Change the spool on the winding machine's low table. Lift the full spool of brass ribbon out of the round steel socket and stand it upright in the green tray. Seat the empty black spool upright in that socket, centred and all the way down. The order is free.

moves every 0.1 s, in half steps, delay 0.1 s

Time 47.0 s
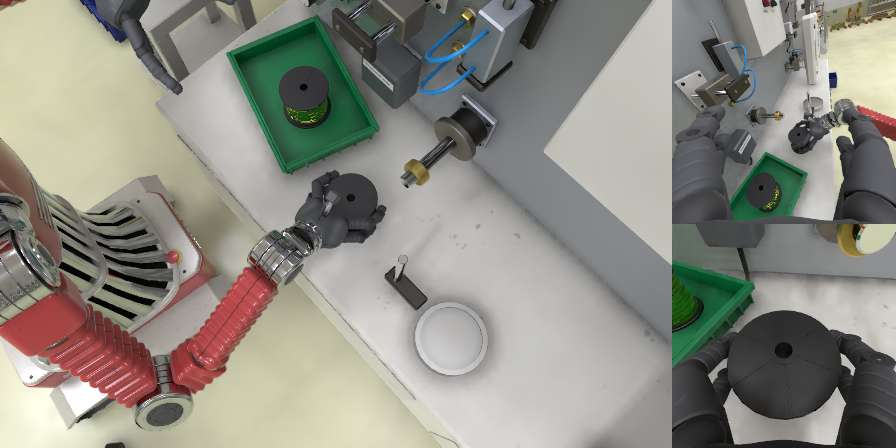C573 R498754340551558563578500437093t519445646i518554647m482550646r482448647e414755252 L445669370584527454447526419126t518574647i518426647m482426647r482574647e367712447

Rt500504500i500496500m500495500r500505500
Rt500504500i500495500m500495500r500505500
Rt500501500i500495500m500495500r500505500
Rt500498500i500501500m500495500r500505500
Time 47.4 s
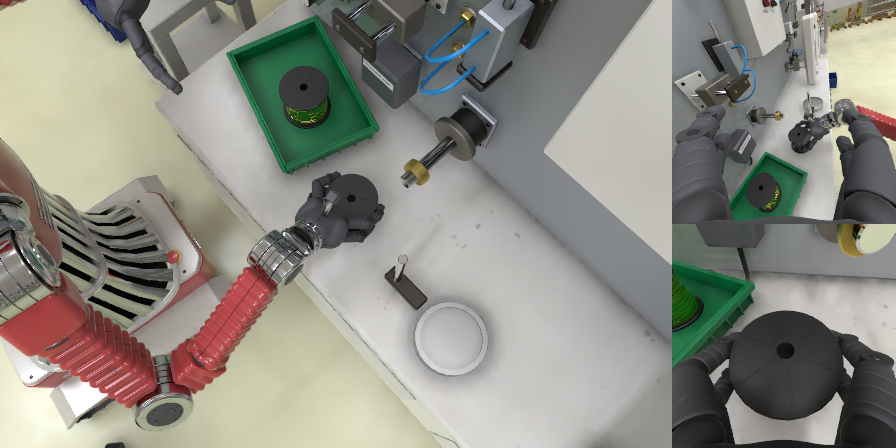C573 R498754340551558563578500437087t519448646i518551647m482545646r482453647e414755252 L445669370584527454447526419126t518574647i518426647m482426647r482574647e367712447

Ri500501500m500495500r500505500
Rm500495500r500505500
Rm500495500r500505500
Rm500495500r500505500
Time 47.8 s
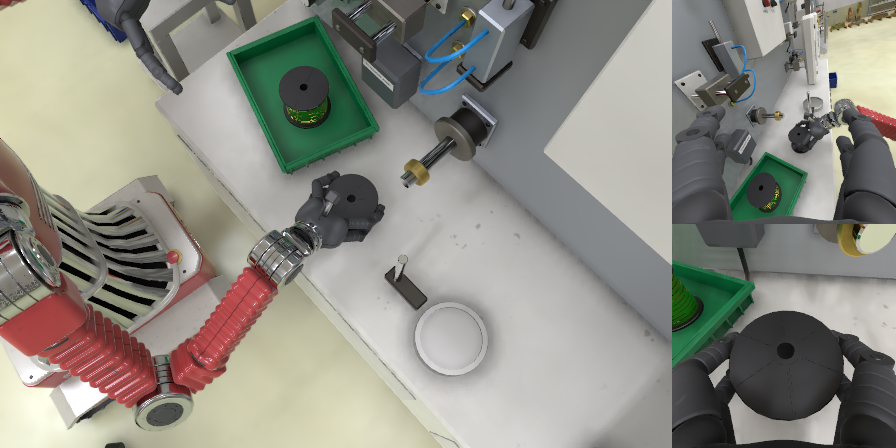C573 R498754340551558563578500437090t519446646i518552647m482539646r482459647e414755252 L445669370584527454447526419126t518574647i518426647m482426647r482574647e367712447

Rm500495500r500505500
Rm500495500r500505500
Rm500495500r500505500
Rm500501500r500505500
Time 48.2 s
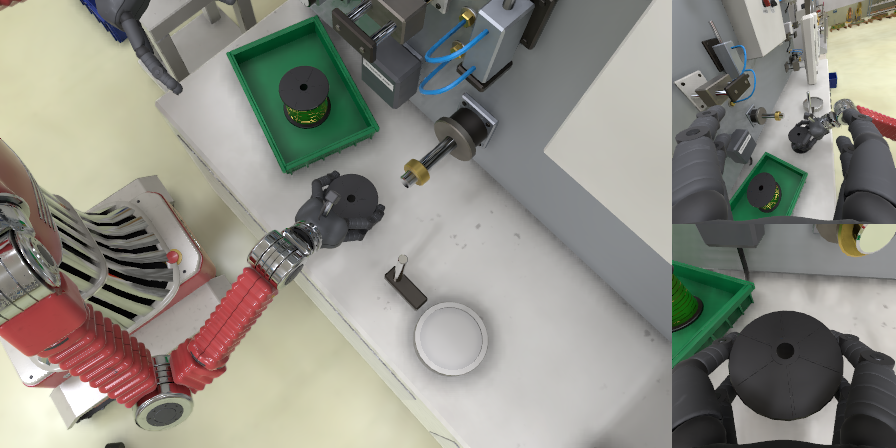C573 R498754340551558563578500437091t519445646i518552647m482535647r482465647e414755252 L445669370584527454447526419126t518574647i518426647m482426647r482574647e367712447

Rm500501500r500505500
Rr500505500
Rr500505500
Rt500509500i500495500m500495499r500504499
Rt500514500i500486500m500487498r500512497
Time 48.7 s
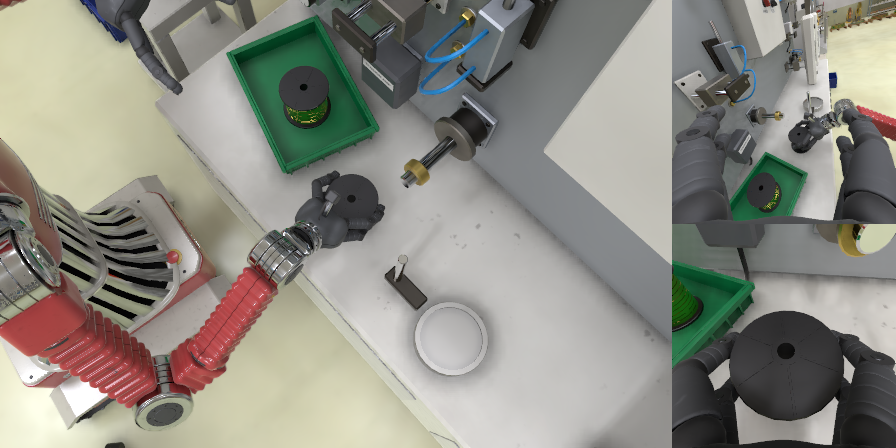C573 R498754340551558563578500437090t519446646i518552646m482536647r482469647e414755252 L445669370584527454447526419126t518574647i518426647m482426647r482574647e367712447

Rt500518499i500478499m500479495r500519494
Rt500516500i500476499m500477495r500521494
hold
Rt500514500i500479500m500477495
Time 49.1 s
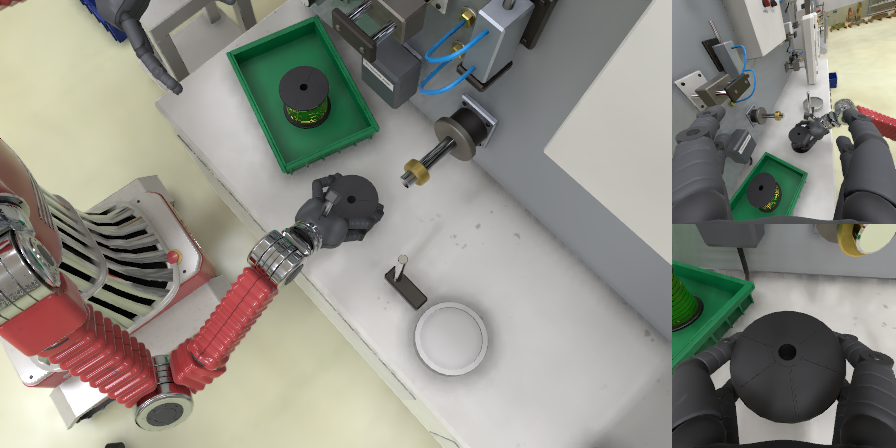C573 R498754340551558563578500437081t519452646i518549646m482535646r482472646e414755252 L445669370584527454447526419126t518574647i518426647m482426647r482574647e367712447

Rm500478495
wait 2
R500480500
R500464500
R498448499
R498442499
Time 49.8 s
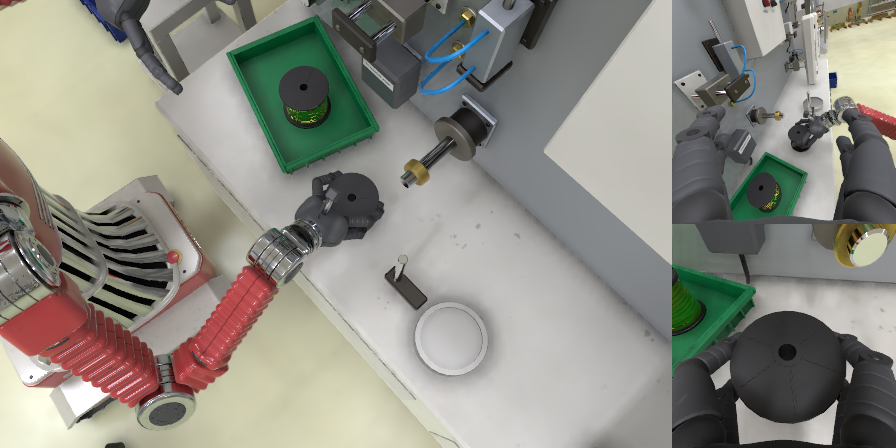C573 R498749340551558563578500437081t519452646i518549646m482535646r482472646e417753253 L445669370584527454447526419126t518574647i518426647m482426647r482574647e367712447

R498448499
R498464499
R498480499
hold
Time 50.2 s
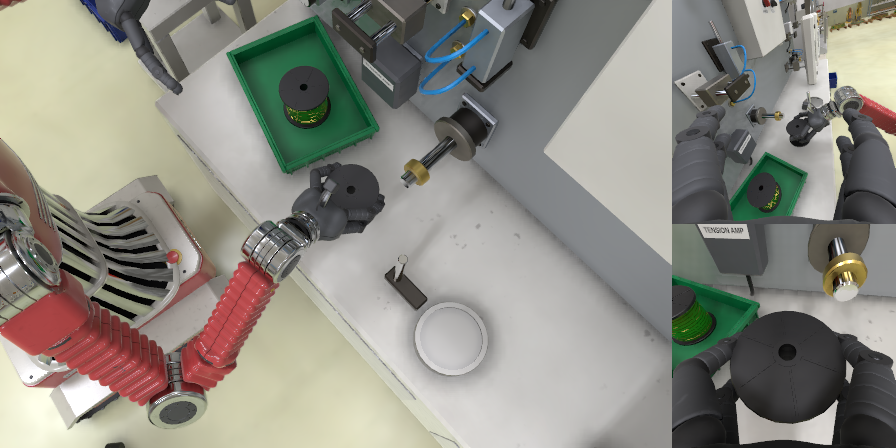C573 R498740340551558563578500437081t519452646i518549646m482535646r482472646e422752253 L445669370584527454447526419126t518574647i518426647m482426647r482574647e367712447

hold
R499494482500504500500
R498490460500510500500
R495488438500514500500
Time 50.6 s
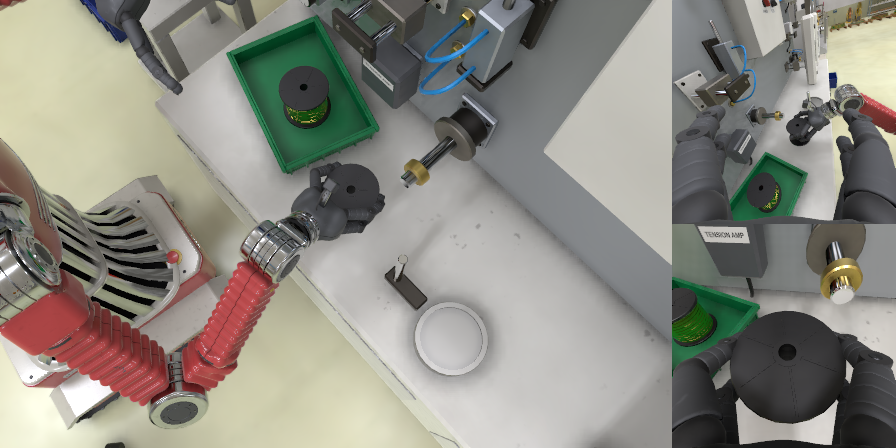C573 R498739337553558562576500435081t519452646i518549646m482535646r482472646e420752251 L445669370584527454447526419126t518574647i518426647m482426647r482574647e367712447

R496488421500518500500
R497486406500522500500
R497486396500526500500
R503488396500526500500
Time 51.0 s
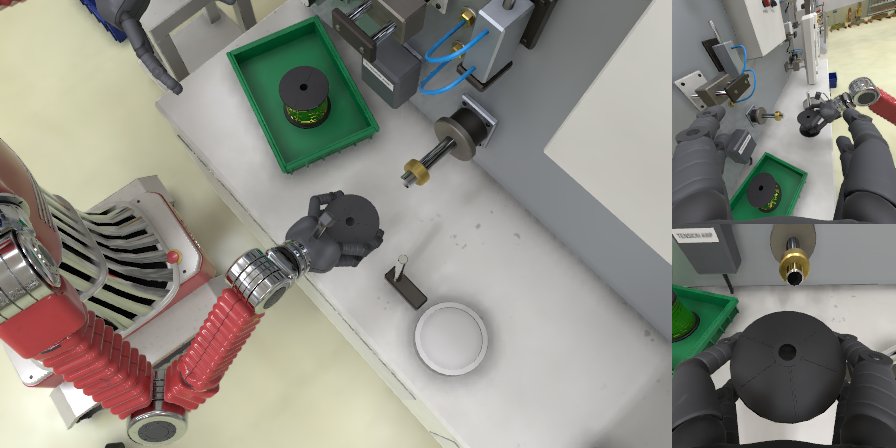C573 R498737318561558554566500425081t519452646i518549646m482535646r482472646e410751243 L445669370584527454447526419126t518574647i518426647m482426647r482574647e367712447

R511490395498526499500
R524490397498528499500
R538490403500528500500e489494484
R553488412500528500500e513490490
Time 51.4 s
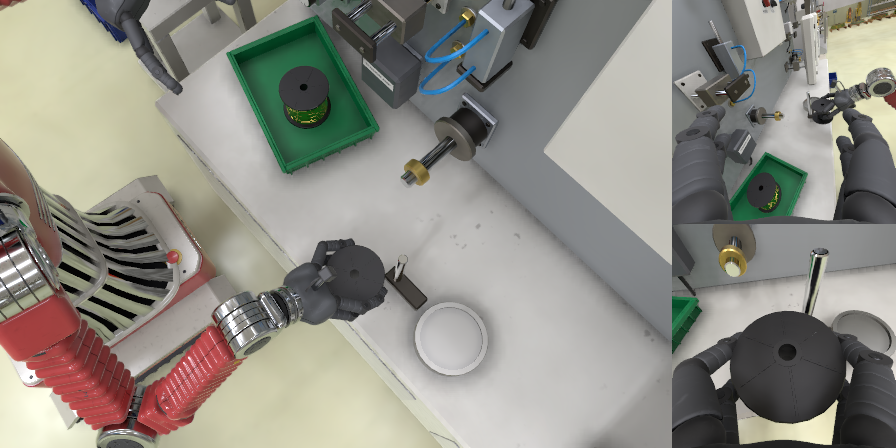C573 R503735295571558540549500413081t519452646i518549646m482535646r482472646e404750239 L445669370584527454447526419126t518574647i518426647m482426647r482574647e367712447

R566486425500530500500e536490500
R583484445500532500500
R597488467498530499500
R605496483498528499500
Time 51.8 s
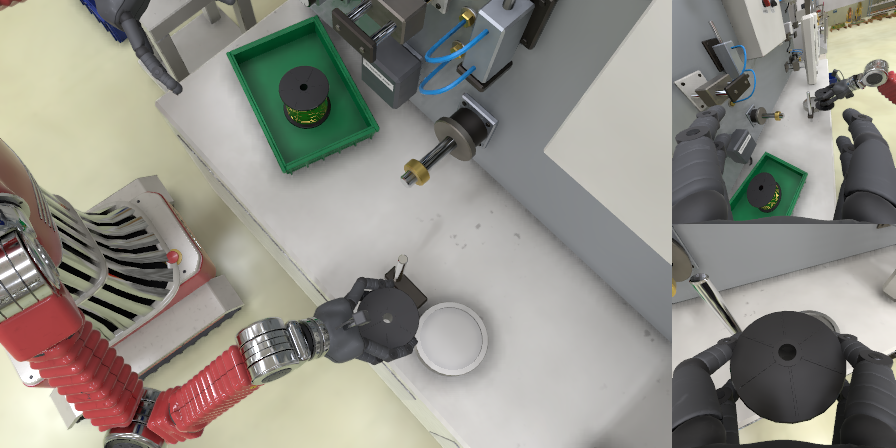C573 R519733280578558524529501404080t519452646i518549646m482535646r482472646e416748241 L445669370584527454447526419126t518574647i518426647m482426647r482574647e367712447

R602508493500524500500
R583522494500518500500
R560534491498512499500
R536532490500506497500
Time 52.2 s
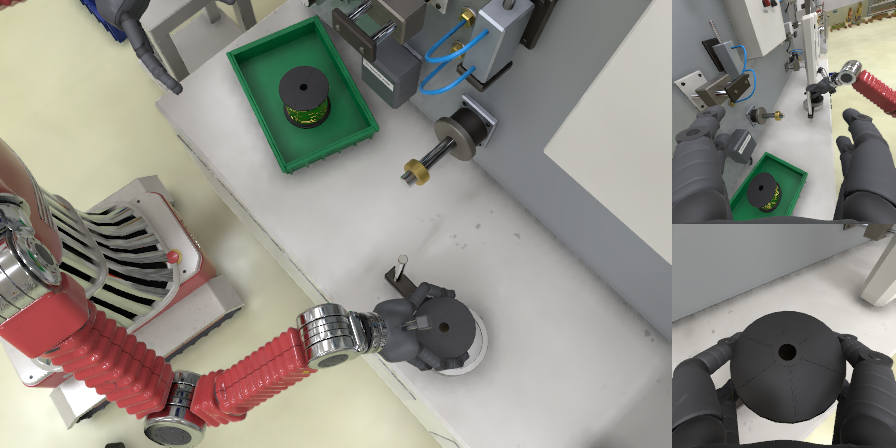C573 R539737277580559510513500401080t519452646i518549646m482535646r482472646e427746247 L445669370584527454447526419126t518574647i518426647m482426647r482574647e367712447

R516524492
R505514494500502500500
R500504497500502500500
Re499498494
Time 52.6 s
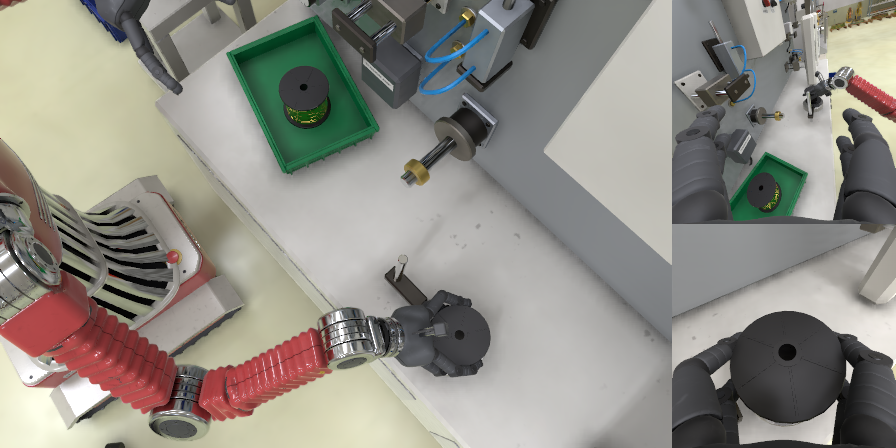C573 R543742275581558508510500401080t519452646i518549646m482535646r482472646e427747248 L445669370584527454447526419126t518574647i518426647m482426647r482574647e367712447

Ri500479499r500519495
hold
hold
R500496500
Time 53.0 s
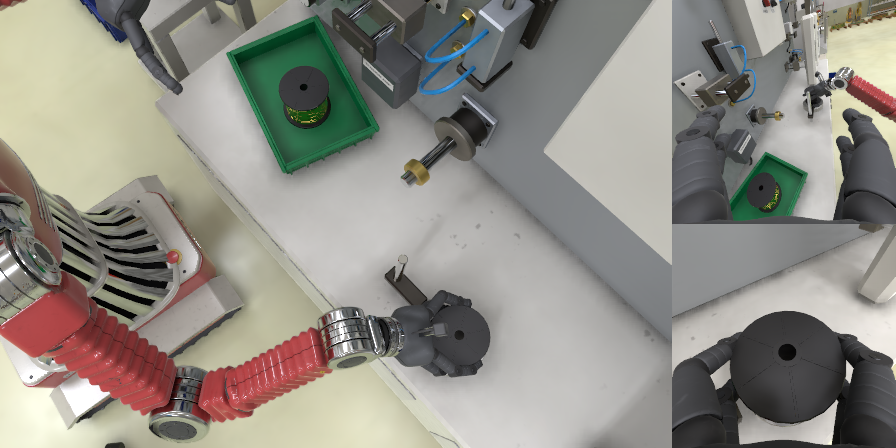C573 R543742276581558508510500401080t519452646i518548646m482535646r482472646e427746247 L445669370584527454447526419126t518574647i518426647m482426647r482574647e367712447

R500498500
R500502503
R499506504
R499506504
R499506504
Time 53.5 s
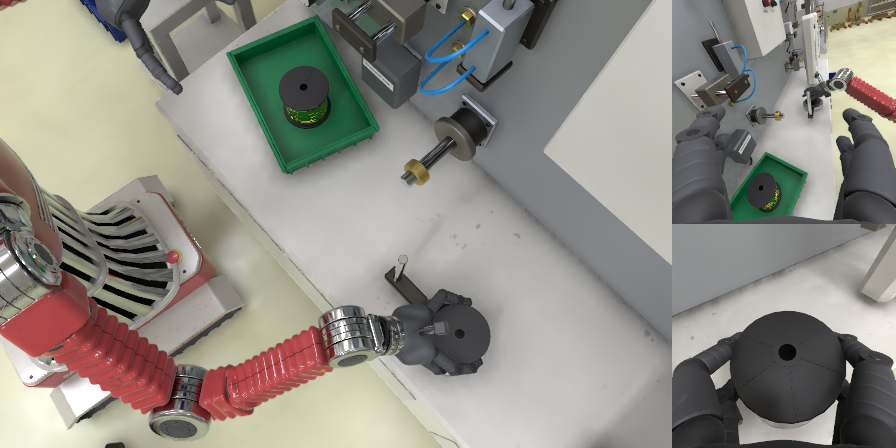C573 R544744276581558508510500401080t519452646i518548646m482535646r482472646e427747248 L445669370584527454447526419126t518574647i518426647m482426647r482574647e367712447

R499506502
R500506500
R498506499
R498506499
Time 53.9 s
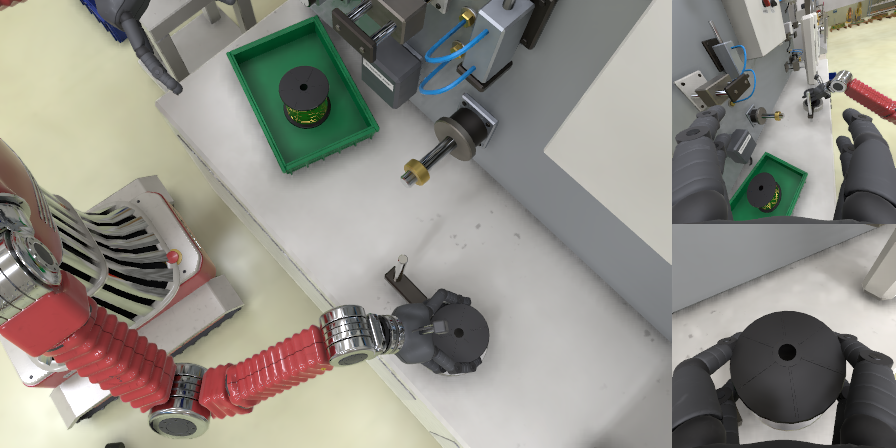C573 R544746277581558509510500401080t519452646i518548646m482535646r482472646e426748249 L445669370584527454447526419126t518574647i518426647m482426647r482574647e367712447

R498506499
R498508499
R498496499
hold
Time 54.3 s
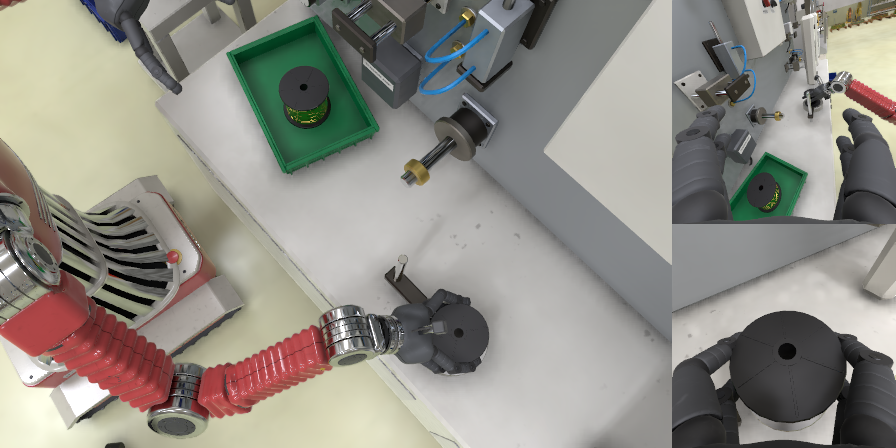C573 R543746277581558508510500401080t519452646i518548646m482535646r482472646e426748249 L445669370584527454447526419126t518574647i518426647m482426647r482574647e367712447

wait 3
R500498500
Rt500510500i500486500m500485497r500513497
R498500499t500503500i500496500m500495499r500504499
Rt500499500i500500501m500501500r500499500
hold
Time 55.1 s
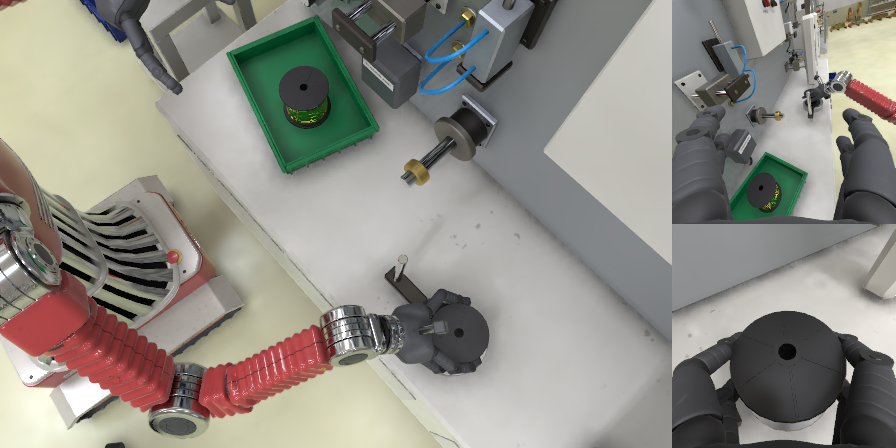C573 R544746277581558508510500401083t519451646i518550646m482536646r482471646e426748249 L445669370584527454447526419126t518574647i518426647m482426647r482574647e367712447

Ri500499500r500499500
Rt500500501i500499500m500501500
Rt500497500i500501500m500503500r500497500
Rt500494500i500505500m500510500r500490500
Rt500490499i500509500m500516500r500484500
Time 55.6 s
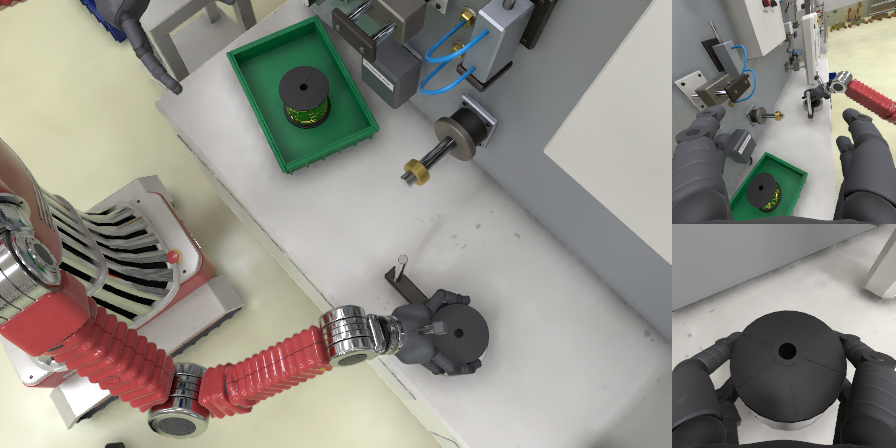C573 R543746277581558508510500401090t519448646i518553646m482539646r482468646e426748249 L445669370584527454447526419126t518574647i518426647m482426647r482574647e367712447

Rt500489500i500510500m500517500r500480500
Rt500490500i500510500m500515500r500478500
Rt500490501i500510500m500513500r500481500
Ri500506500
